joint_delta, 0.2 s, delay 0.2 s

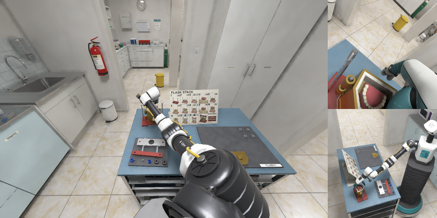R joints 41 31 59 6 -70 29, 578 -566 1007, 2 0 -100, 73 -68 1, 94, tips 15 -7 124, 23 103 125, 6 101 125, -10 43 56, -22 41 51. Torso joints 442. Base. Head -51 38. Camera 48 -73 1558, 50 -61 -62, -77 -63 0

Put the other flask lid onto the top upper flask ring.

R396543725549370557502t500498500i500500500m500502500r500498508l501499506 B500500500
